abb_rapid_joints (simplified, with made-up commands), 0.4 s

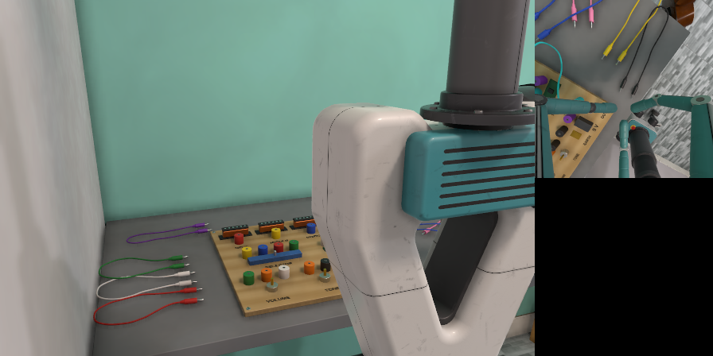R joints 98 85 -98 136 88 -88 -132, 400 -372 96, -1 0 -100, -100 -6 1, 25, tips 0 -19 168, 17 9 167, -16 9 168. Torso joints 335. Base. Camera -292 259 516, 91 -28 -31, -29 -96 -1
MoveAbsJ [98.1,84.8,-98.1,136.3,88.2,-88.2,-131.7], v10, fine, tool0;
g_MoveTo 25.1;
Set_thumb [0.0,-19.0,167.7];
Set_index [16.6,9.4,167.5];
Set_middle [-16.3,9.5,167.7];
Set_torso [334.7];
Set_base [0.0,0.0,0.0];

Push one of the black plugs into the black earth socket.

MoveAbsJ [92.0,89.1,-100.9,138.3,81.2,-82.7,-158.4], v150, fine, tool0;
Set_thumb [0.0,-18.7,167.9];
Set_index [16.2,9.5,168.0];
Set_middle [-17.0,9.2,167.8];
